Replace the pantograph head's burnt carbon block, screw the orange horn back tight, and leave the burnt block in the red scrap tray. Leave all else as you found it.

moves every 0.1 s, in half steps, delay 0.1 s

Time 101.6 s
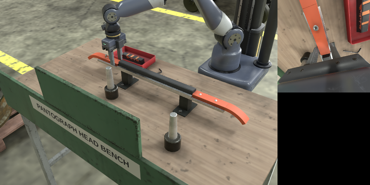C536 R464661535500600500565500576044e544578553

R474486522
R463496532500498500500
R461500534500486500500
R466498529500468500494
R479498518500440500500
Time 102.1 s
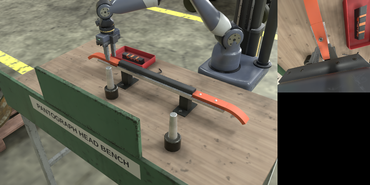C536 R457658542500600500562500579030e539583555

R491500510500416500500
R499500506500406500500
R499498504500400500500
R498498501500400500500
R500500502498400500500
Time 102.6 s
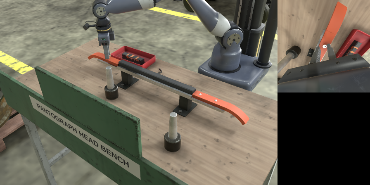C536 R453658545500600500489500599024e536585556

R500500502498398500500
R498498501500400500500
R497498503500402500500
R499498504498400500500
R499500504498400500500
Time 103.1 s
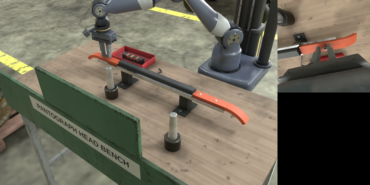C536 R452658545500600500413500549024e535586556

R500500502500404500500
R500504502500420500500
R500506502500442500500
R501508502500468500500
R502506500
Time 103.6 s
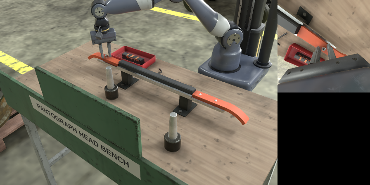C536 R452659546501600500404501472024e535587556

R502506500500498500500
hold
hold
R502498500500502500497
R502490500
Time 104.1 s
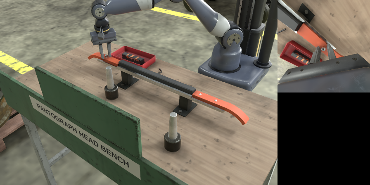C536 R452660546500600500405500467024e535587557

hold
R502494500500500500479
hold
R502498500
hold
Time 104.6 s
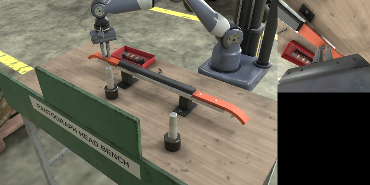C536 R452659546500600500405500468012e535586557

R502498500500508500500
R502500500500548500500
R502500500500590502500
R502500500500610502500
R500500500502612500500
R500500500502614500500
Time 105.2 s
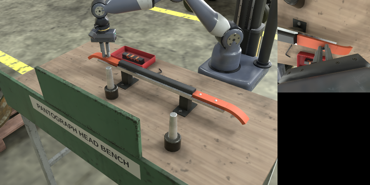C536 R452659546500600500403500524012e535586557

R500500500501614502500
R500500500501614502500
R500500500502614500500
R500500500502614500500
R500500500502612500500
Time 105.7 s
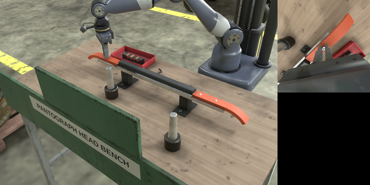C536 R452659546501600499475501597012e535587557

R500500500502614500500
R500500500504612501500
R500500500504614501500
R500500500502614500500
R502500500502612500500
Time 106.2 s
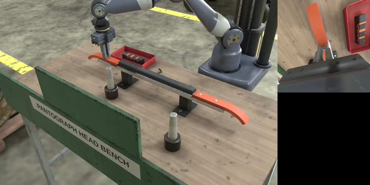C536 R452659546500600499573500568012e535587557

R502500500502612500500
R502500500502612500500
R502500500502614500500
R502500500502614500500
R502500500502612500500
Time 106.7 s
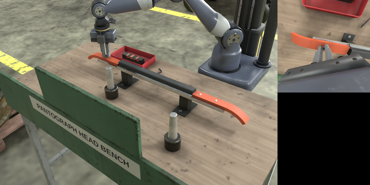C536 R452659546500600499598500478012e535586557

R502500500502614500500
R502500500502606500500
R502500500502566500500
R502500500502522499500
hold
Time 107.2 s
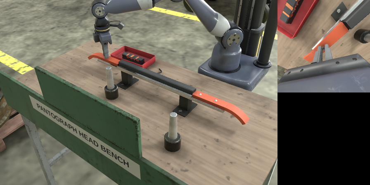C536 R452659546500600499532499405012e535586557

hold
R502500500500500500511
hold
hold
hold
